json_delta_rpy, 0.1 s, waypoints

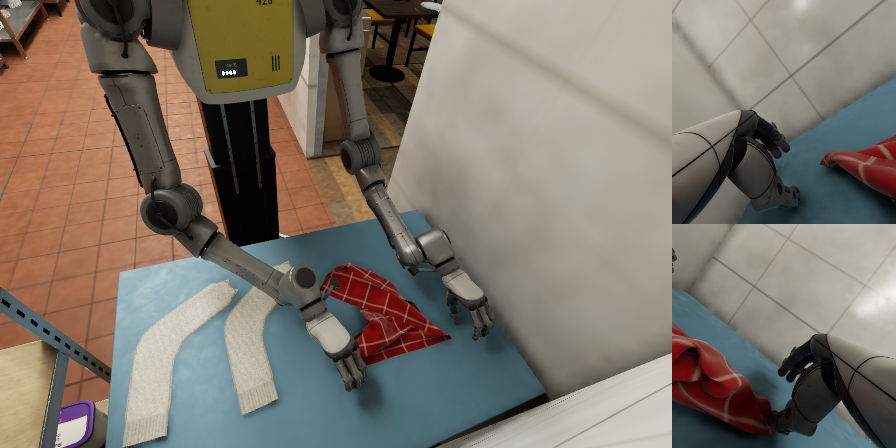R 722 -15 874, 54 6 -84, 84 8 54, 50, tips 13 17 134, 25 84 136, 7 84 136, -11 84 131. L 768 317 873, 55 1 -84, -84 -3 -55, 49, tips 13 -18 134, 25 -84 135, 6 -84 135, -11 -84 131. Base. Camera 872 -219 1642, -54 38 -75, 48 87 10

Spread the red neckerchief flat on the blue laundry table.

{"right": {"position": {"x": 0.0, "y": 0.0, "z": 4.0}, "rotation": {"roll": -0.2, "pitch": 3.8, "yaw": -3.1}, "grip": 0.45, "thumb": {"thumb_x": 0.0, "thumb_y": 4.1, "thumb_z": -0.5}, "index": {"index_x": 0.0, "index_y": -3.6, "index_z": -0.5}, "middle": {"middle_x": 0.0, "middle_y": -1.5, "middle_z": -0.5}, "ring": {"ring_x": 0.0, "ring_y": -5.6, "ring_z": 0.0}}, "left": {"position": {"x": -0.2, "y": -4.5, "z": 4.0}, "rotation": {"roll": 0.2, "pitch": 4.6, "yaw": 0.0}, "grip": 0.45, "thumb": {"thumb_x": 0.0, "thumb_y": -4.0, "thumb_z": 0.0}, "index": {"index_x": 0.0, "index_y": 2.6, "index_z": 0.0}, "middle": {"middle_x": 0.0, "middle_y": 1.5, "middle_z": 0.0}, "ring": {"ring_x": 0.0, "ring_y": 2.0, "ring_z": 0.0}}, "base": {"forward": 0.5, "left": -0.7, "turn_left": 0.0}}
